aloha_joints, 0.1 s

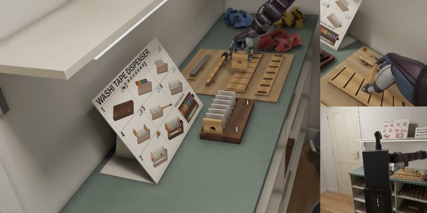R joints 94 73 -114 121 37 -47 93, 491 -257 104, 15 25 -96, 96 -28 8, 37, tips 12 6 105, 13 72 106, 6 38 53, -8 35 47, -18 35 43. Torso joints 660. Base. Camera 530 1129 785, 18 -83 -53, -98 -12 -14
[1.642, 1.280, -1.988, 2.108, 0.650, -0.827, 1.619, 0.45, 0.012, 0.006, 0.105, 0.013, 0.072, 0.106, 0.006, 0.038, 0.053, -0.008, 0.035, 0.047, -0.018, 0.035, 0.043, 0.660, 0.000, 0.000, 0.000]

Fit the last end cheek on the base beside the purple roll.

[1.597, 1.129, -1.932, 2.118, 0.594, -0.936, 1.754, 0.26, 0.014, 0.029, 0.102, 0.014, 0.049, 0.102, 0.006, 0.038, 0.053, -0.008, 0.035, 0.048, -0.018, 0.035, 0.043, 0.661, 0.000, 0.000, 0.000]
